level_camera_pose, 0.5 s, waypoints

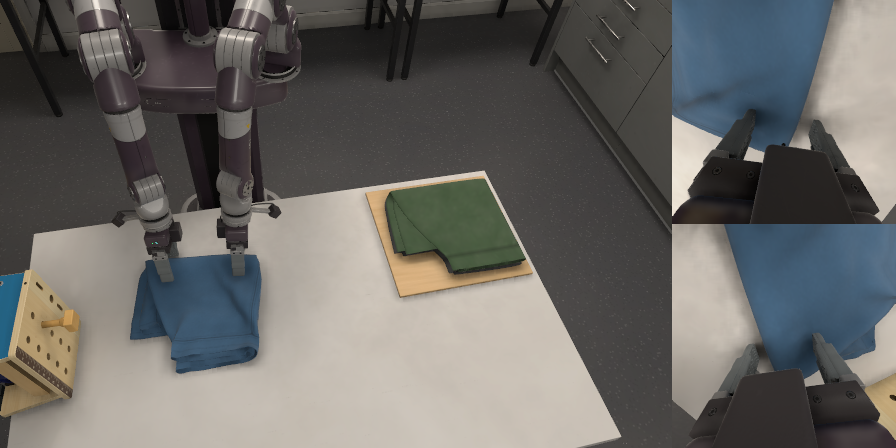R -341 1112 692, 8 96 -26, 8 -26 -96, 78. L -180 1115 715, -3 97 -25, -11 25 96, 78. Base. Camera 1139, 4 80 60, 100 -5 0
R415778423508596474508474404078 L455779429497597475489525596078 B500500500

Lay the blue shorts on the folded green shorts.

R415778422508596474508474404078 L455779428497596471489528595078
